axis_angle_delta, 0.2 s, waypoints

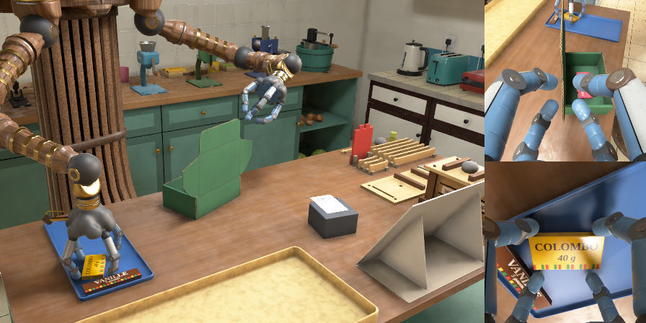R 737 -493 24, 0 0 -100, -11 99 0, 100, tips 0 -60 179, 60 1 180, 0 60 178, -60 0 179. L 714 184 298, 7 -86 -50, -68 -41 61, 37, tips 0 28 179, 28 0 179, 0 -28 179, -27 0 179. Base. Camera 1764 -1063 807, -61 69 -39, 75 67 2

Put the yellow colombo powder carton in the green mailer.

right position: 0.0 -0.1 -0.2; rotation: -0.40 -0.91 -0.08 0.1; thumb: 0.0 0.0 -0.1; index: 0.0 0.0 0.0; middle: 0.0 0.0 0.0; ring: 0.0 0.0 0.0
left position: 0.0 0.0 0.0; gripper: 3.7; index: 0.0 0.0 0.0; middle: 0.0 0.0 0.0; ring: 0.0 0.0 0.0
base: 0.0 0.0 0.0
